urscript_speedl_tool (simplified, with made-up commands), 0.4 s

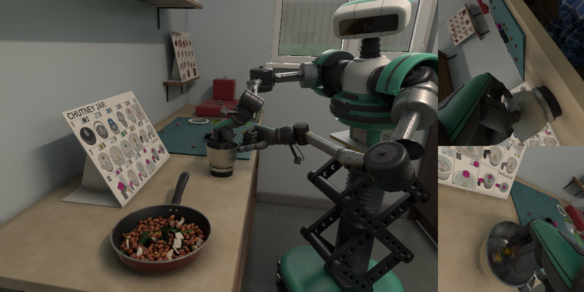R 22 358 1016, -1 100 1, -68 -2 74, 4, tips 14 33 124, 18 59 125, 7 45 63, -10 43 56, -22 42 51. L 86 350 1030, -92 31 -24, 25 -1 -97, 12, tips 15 -28 124, 15 -65 125, 6 -45 62, -10 -43 56, -22 -42 51. Base. Camera 1244, 1 32 95, 100 -3 0

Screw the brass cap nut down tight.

right: speedl(in_tool([0.000, 0.000, 0.000, 0.00, 0.00, 0.00]), a=5)
right: rq_move(239)
right: set_thumb([-0.021, -0.053, 0.018])
right: set_index([0.001, 0.053, 0.020])
right: set_middle([0.000, 0.000, 0.000])
right: set_ring([0.000, 0.000, 0.000])
right: set_little([0.000, 0.000, 0.000])
left: speedl(in_tool([0.000, 0.000, 0.000, 0.00, 0.00, 0.00]), a=5)
left: rq_move(255)
left: set_thumb([0.000, 0.000, 0.000])
left: set_index([0.000, 0.000, 0.000])
left: set_middle([0.000, 0.000, 0.000])
left: set_ring([0.000, 0.000, 0.000])
left: set_little([0.000, 0.000, 0.000])
set_base([0.000, 0.000, 0.000])
